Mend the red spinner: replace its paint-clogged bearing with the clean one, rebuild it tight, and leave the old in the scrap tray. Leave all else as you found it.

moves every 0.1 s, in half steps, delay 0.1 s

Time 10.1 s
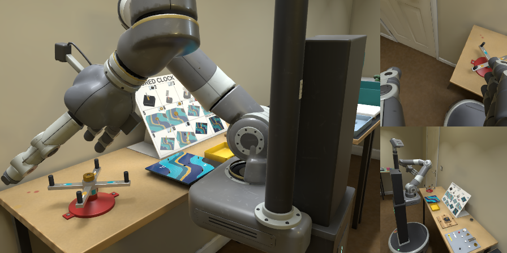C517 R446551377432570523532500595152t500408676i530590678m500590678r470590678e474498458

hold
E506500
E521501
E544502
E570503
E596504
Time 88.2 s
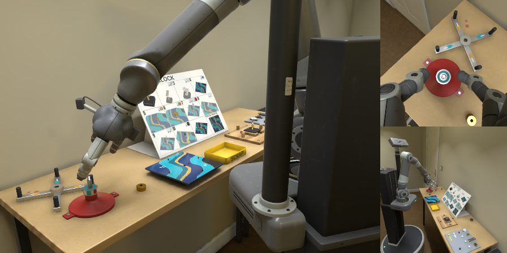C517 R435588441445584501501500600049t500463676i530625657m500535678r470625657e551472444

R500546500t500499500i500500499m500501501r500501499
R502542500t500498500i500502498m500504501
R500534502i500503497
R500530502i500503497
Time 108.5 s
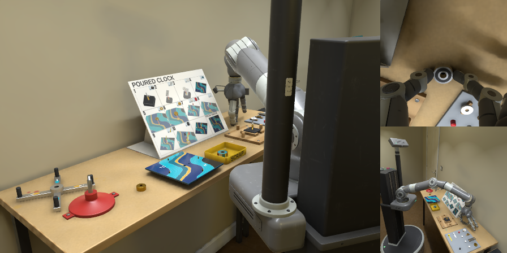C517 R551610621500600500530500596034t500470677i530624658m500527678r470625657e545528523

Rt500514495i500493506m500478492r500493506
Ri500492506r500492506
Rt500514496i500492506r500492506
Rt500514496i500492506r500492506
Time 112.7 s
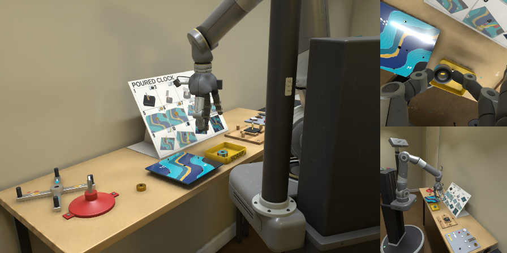C517 R507583514500600501531499595031t500470676i530615665m500524678r470621660e565470446

R435500418
R433500417
R433500419
R431500421
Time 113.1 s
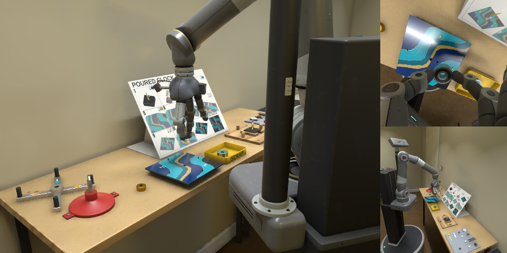C517 R494583497500600501531499595031t500470676i530615665m500524678r470621660e565470444

R429500423
R429498425
R427498427
R422500429498502502500e451508479
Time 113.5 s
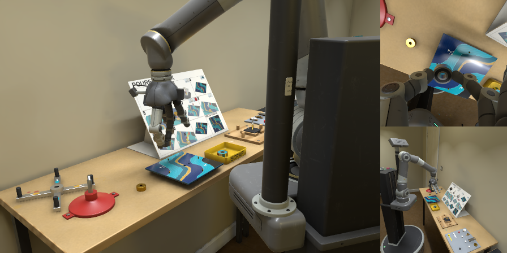C517 R476583478501600501531499595031t500470676i530615665m500524678r470621660e556471442

R422500429
R422500429
R422500433
R420500433
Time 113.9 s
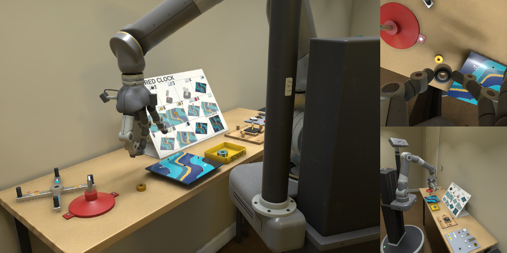C517 R458583463500600500532500595031t500470676i530615665m500524678r470622660e544474436

R422498431
R424498431
R426500435e446528466
R434502442500502500500e450528469
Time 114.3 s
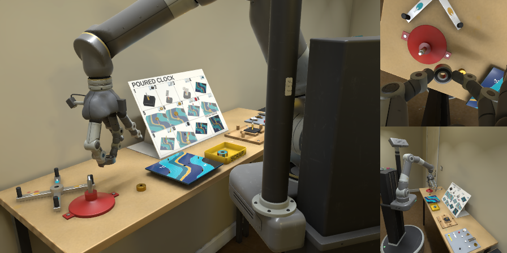C517 R440583448500600500532500595031t500470676i530615665m500524678r470622660e531479430

R455512459
R477520480
R492514493
R500504500
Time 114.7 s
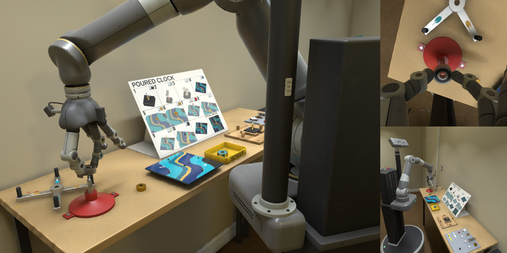C517 R434587441501600500533499594031t500470676i530615665m500524678r470622660e525483427

hold
R502498502500500502500
hold
hold
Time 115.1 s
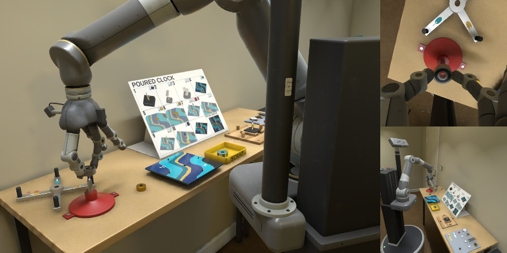C517 R434587442500600500533500594031t500470676i530615665m500524678r470622660e525483427

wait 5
R502508500
R502516502
R500518502
R498516500
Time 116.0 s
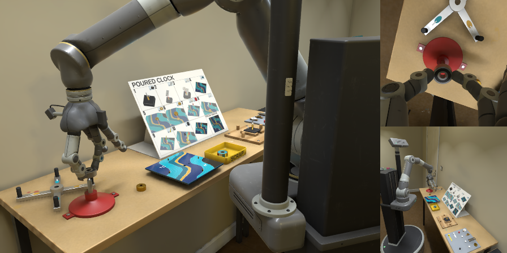C517 R434589442500600500533500594031t500470676i530615665m500524678r470622660e525483427

hold
hold
hold
R502508500
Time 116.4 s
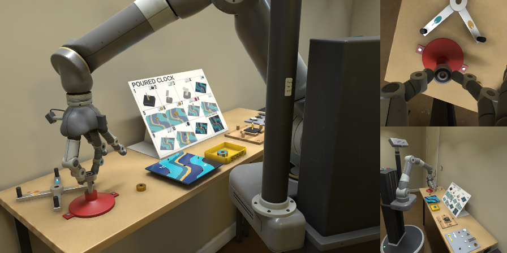C517 R434591442500600500533500594031t500470676i530615665m500524678r470622660e524484427

R502518500
R500522500
R500524500
R502524500
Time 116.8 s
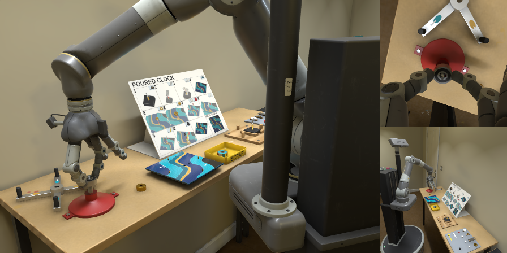C517 R434595442500600500533500594031t500470676i530615665m500524678r470622660e523484427

R502522500
R502520500
R502518500
R502512500
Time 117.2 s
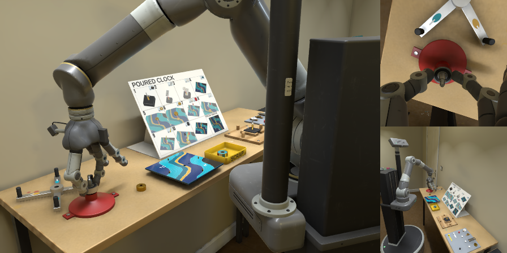C517 R434600442500600500533500594031t500470676i530615665m500524678r470622660e520486426

hold
hold
Rt500505499m500490497r500502499
R500500500t500501500i500501500m500499500r500501500
Rt500499500i500501500m500501500
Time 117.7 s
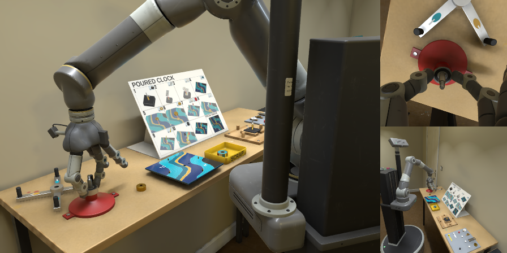C517 R434601442500600500533500594032t500469676i530615665m500524678r470622659e520486426

Rt500497500m500503500
Rt500496500m500503500r500499501
Rt500493500i500502499m500508500r500501500
Rt500496500i500505496r500501499
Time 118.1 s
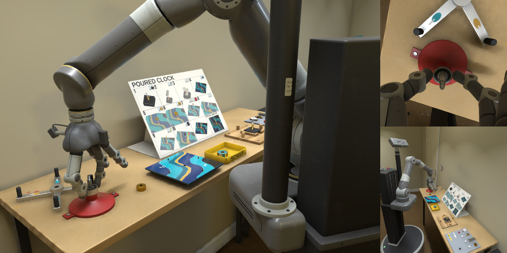C517 R434601442500600500533500594039t500466676i530616665m500528678r470622659e520486426

Ri500507494r500502498
R502498500i500506495
R500486500i500503497r500503497
R498470502i500503497r500504496
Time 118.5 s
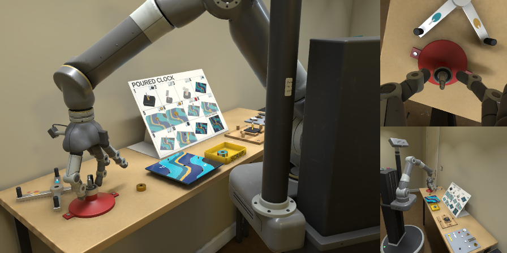C517 R434600442500600500533500594048t500463676i530622659m500534678r470621660e521486426

R481462511503502510500
R454462525509504523500i500504496
R433472538514506533500r500505496
R419490547517508541500i500505496
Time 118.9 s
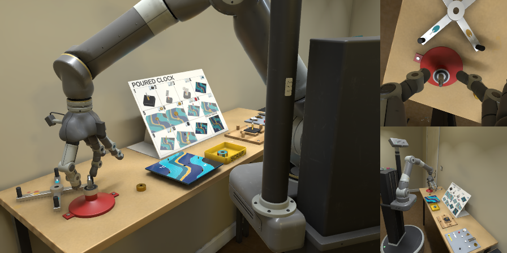C517 R429593445492600503534500594048t500463676i530621660m500534678r470621660e523484427

R415504547517508543500r500502498
R419514543515508541500i500503497
R440522534512506533500
R465526520509504523500
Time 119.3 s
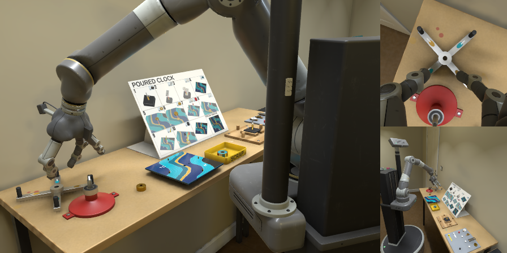C517 R410593455464592517540499592048t500463676i530625657m500534678r470625657e521485425

R483518509
R496508504
R500502502500500502500
hold
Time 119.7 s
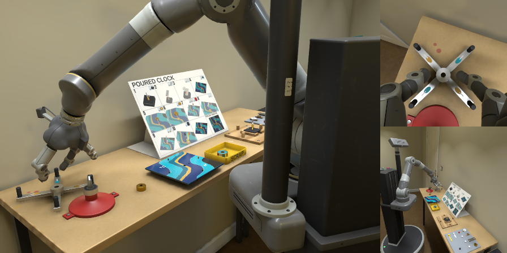C517 R404597458455587521542500591048t500463676i530625656m500534678r470624657e519487424

Rt500501500m500499500
R500514500500496500500
R500530502502490502500
R500540502502490502500
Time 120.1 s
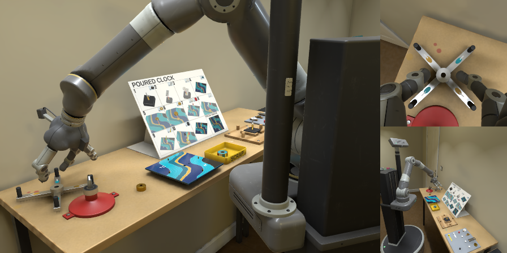C517 R404599458454587520540500592047t500463676i530625656m500534678r470624657e518488425

R502542500500494500500
R502540500
R500534500500498500500
R500522500
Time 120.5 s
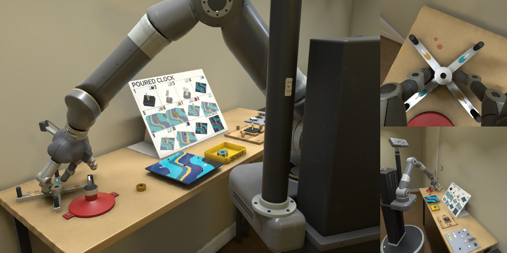C517 R404607458453587518536500593047t500464676i530625656m500533678r470624657e515490426

hold
hold
hold
Rt500503500m500498500
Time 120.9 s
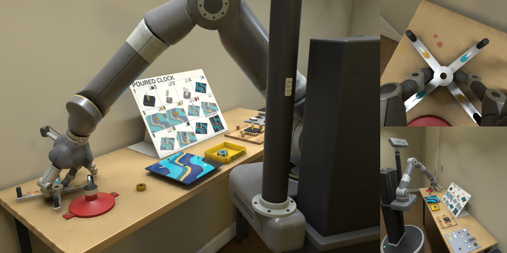C517 R404610458453586518535500594047t500464676i530625656m500533678r470624657e513491426

Rt500506500m500495500
hold
Rt500506500m500495500
Rt500506500m500495500
Rt500506500m500501500
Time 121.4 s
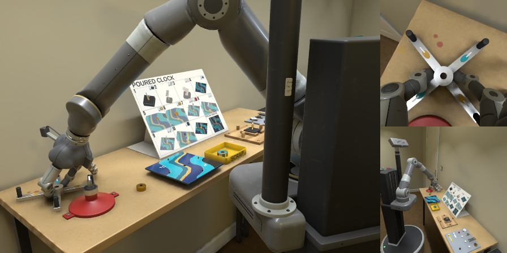C517 R404610458453586518535500594035t500470676i530625656m500528678r470624657e513491426

Rt500504498i500498501m500494498r500499501
Rt500509497i500493506m500484495r500494505
Rt500514495i500493506m500475491r500493506
Rt500515494i500492506m500474490r500492506
